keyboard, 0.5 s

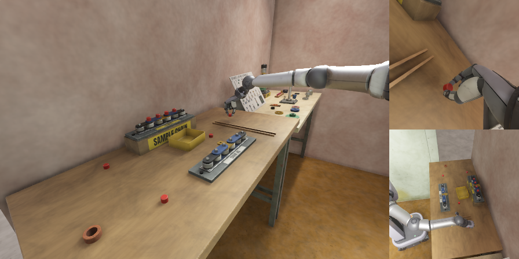R 184 303 959, 0 100 0, -77 0 63, 6, tips 12 24 104, 13 51 105, 6 37 57, -8 34 51. Base. Camera 340, -2 38 93, 100 6 0

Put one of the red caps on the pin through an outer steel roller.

> a11 r44 s102 q5 x6 index 1 -1 0 middle 0 0 -3 ring 0 1 -3
